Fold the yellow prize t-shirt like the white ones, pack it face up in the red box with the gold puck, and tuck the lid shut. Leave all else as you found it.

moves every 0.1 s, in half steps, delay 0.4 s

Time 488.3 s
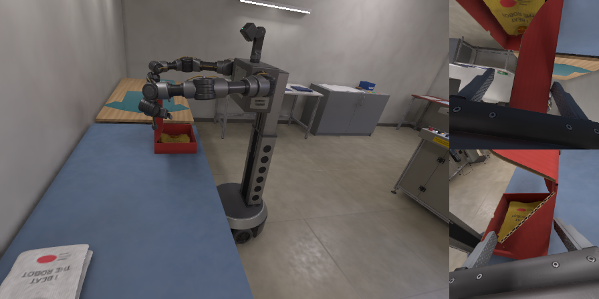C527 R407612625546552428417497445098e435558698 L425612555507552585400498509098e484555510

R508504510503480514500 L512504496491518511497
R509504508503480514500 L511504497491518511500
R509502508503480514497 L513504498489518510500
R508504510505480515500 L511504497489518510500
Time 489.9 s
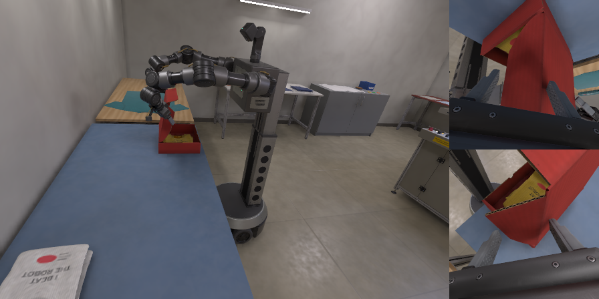C527 R412615631552576461460481410083e436540685 L433615553523575562419480555083e482539515

R517508496499494516500 L513508510493506515500
R513506494497498512500 L508506510497502512500
R509504496496502510500 L506506506499500509500
R507502497
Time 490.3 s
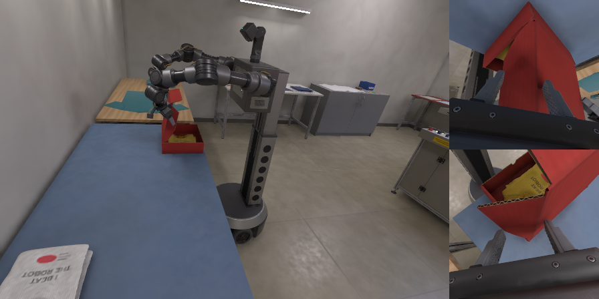C527 R415617632545583468473478406068e436537691 L436617554520582554428476565067e485537511

L503502502499500502500
L501500503
hold
hold
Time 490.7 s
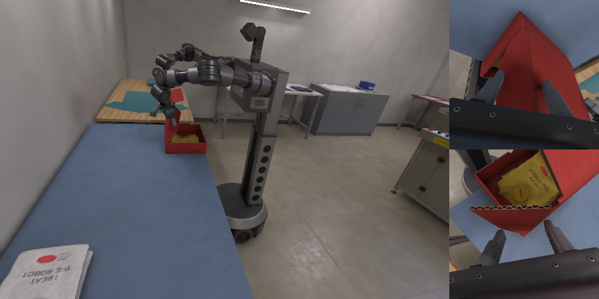C527 R418618631538587468478475406068e437538697 L438619556515585550431472567067e489537507

hold
R502500501501500498500 L502498501499498497500
R502500501505500496497 L503498499499498494500
R502498501509500494500 L503498499497498489500
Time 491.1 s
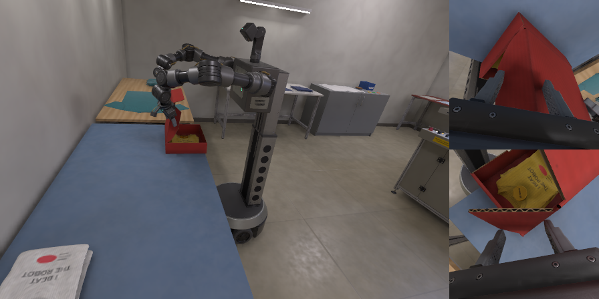C527 R418619631537587467477474406068e437538698 L438619556513586550432471567067e489537506

R501496498511500490500 L501498498495498485500
R503496499515502488500 L502496501493496481500
R503496499516504486495 L503494502492494479497
R504494500517504484500 L503494502493492477500
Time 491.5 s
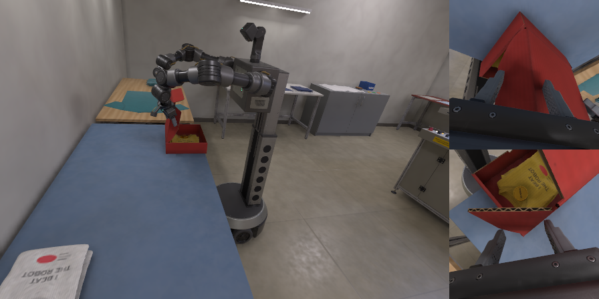C527 R419619631538587469477476406068e437538697 L438619556515586550430473567067e489537507

R503494499513506482500 L503494502496492479496
R504496498508512484500 L503496502500490481500
R504500498504516486496 L505498503504488486500
R506500499500520488500 L504500505506488490500
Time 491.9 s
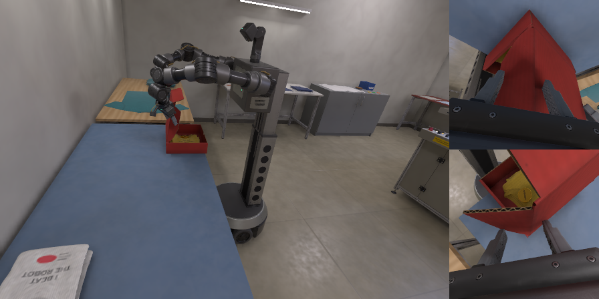C527 R419618631545586476473487404063e437536688 L438618556524585547426486565067e484536513

R508500498496522491500 L502500504506488494497
R509500496494524491500 L503500502506488494500
R507500497493524493497 L504500505507488497500
R507502497493524493500 L503500507508488495500
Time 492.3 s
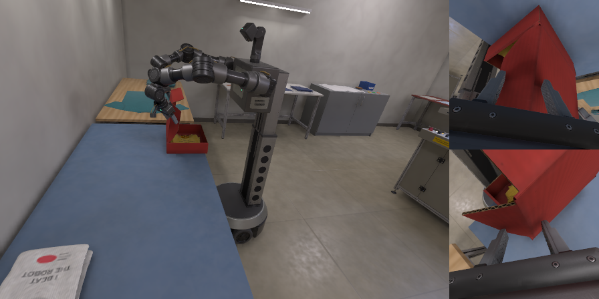C527 R419617630552582476465495407059e437537680 L439617557531581549420494559063e481536519

R505500496493522493500 L501502506509486496497
R505500496494520491500 L502502504509484496500
R502500497494516494500 L501500503508484498500
R503500495496512495500 L501498503506488499500
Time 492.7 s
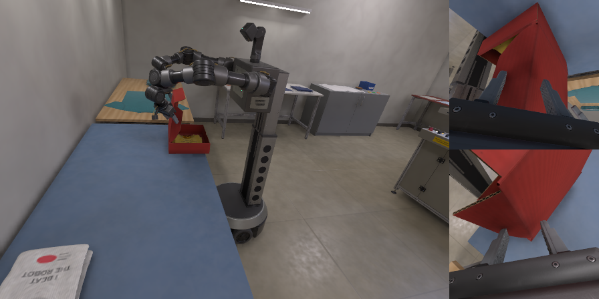C527 R421617630552578465450494414056e436542690 L439617557529578555415494552060e482539516

R502500497497508498500 L501498503506492499500
L501500503503496499500
hold
hold
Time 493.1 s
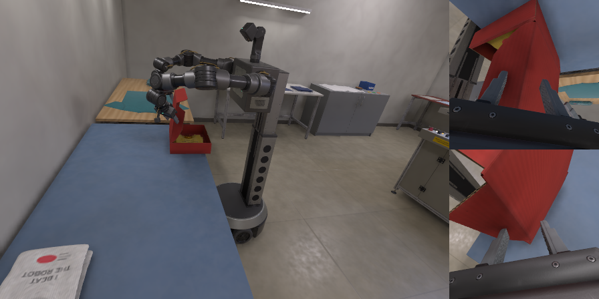C527 R421618629550574456440494420056e436547699 L440618558526575561411494544057e485543510

hold
hold
hold
hold
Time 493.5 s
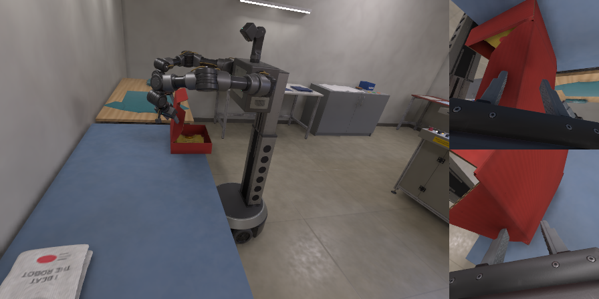C527 R421618629549573453437493423056e436549701 L440618559524573564409494541057e486545508

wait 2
R500496504497502498500 L504496498504498500500
R499494509491506495503 L504492493509494501503
R497490512488510493503 L506490487514490499500
R495486516485512491505 L505488484518488497505
R495482520480514487500 L506484478523484498500
R495480523476518485503 L506480475527480498500
R495480523474520484500 L507478474532480498500
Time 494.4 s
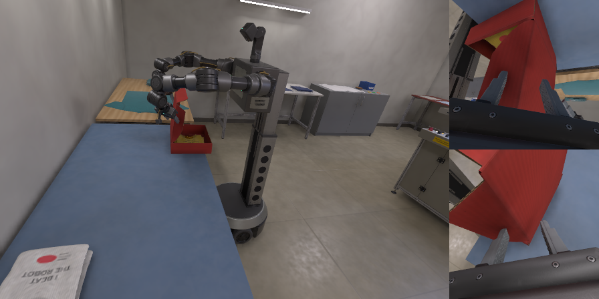C527 R421617629550571451436492424056e436550703 L440617558523572566408493539057e487546506

R496478521472520485504 L507480476532480498506
R497480520472520485500 L506480478532480498500
R500482519474520484504 L505480480530480497504
R503482518474520484500 L506482483532480498500
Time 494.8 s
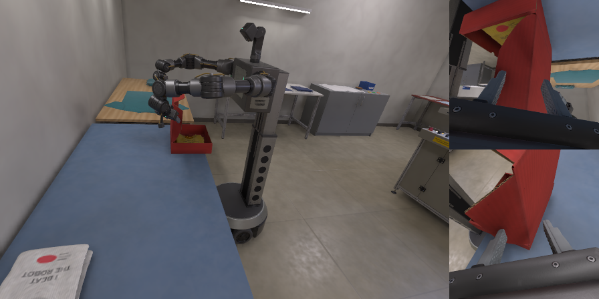C527 R420615633550562440429489430064e438555714 L441615555517563576405490530062e494551498

R507482516473520483504 L511482486532480498504
R509482515473520483500 L515482488532478498500
R511482516473520483504 L516482489532478498504
R515482518473520486500 L518482490532480498500
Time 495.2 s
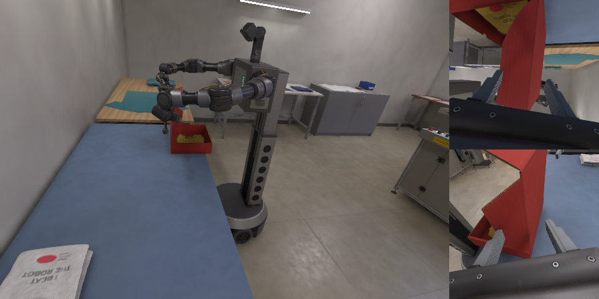C527 R420611636546545423419486443072e443565727 L442611550507545589402486514072e504560489

R517484518473520486503 L520484491530480497503
R516486517476518485500 L519484493527482498500
R515486514480516487500 L518488494523484500500
R513490510485512491500 L512490496519488500500
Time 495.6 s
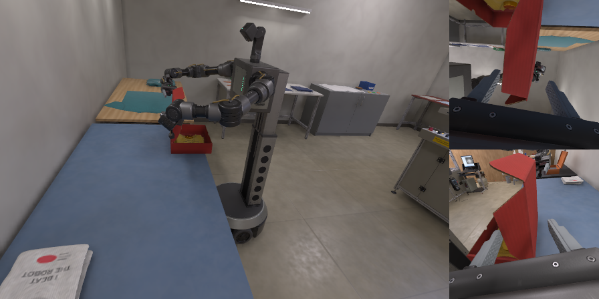C527 R421607640537523410410487459080e452577739 L444607547492523597401486495080e517572482

R509494505490508494500 L508494498513492498500
R502496504493504496500 L504496498507496500500
hold
R500500500
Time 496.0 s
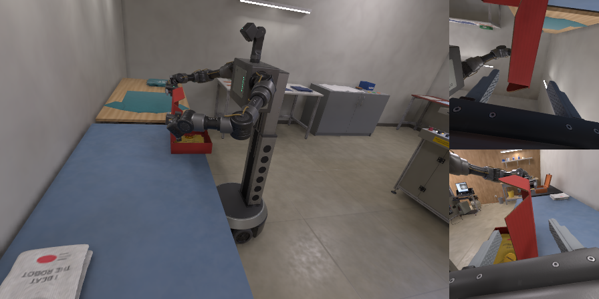C527 R424604643527506404404490473083e463587747 L448603546480506598402490481083e530584479

hold
hold
hold
R500500496 L499500506
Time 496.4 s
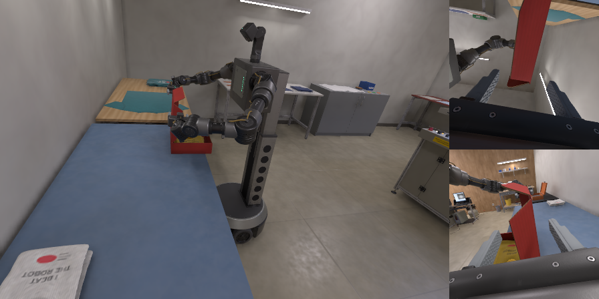C527 R425603644523500403403492477083e466590750 L449603545476500597403491477083e535587479

R500500488 L495500511
R502500482 L494500517
R502500478 L490500520501500498500
R501498472501500498500 L489500526
R501498468 L486498531499500497500
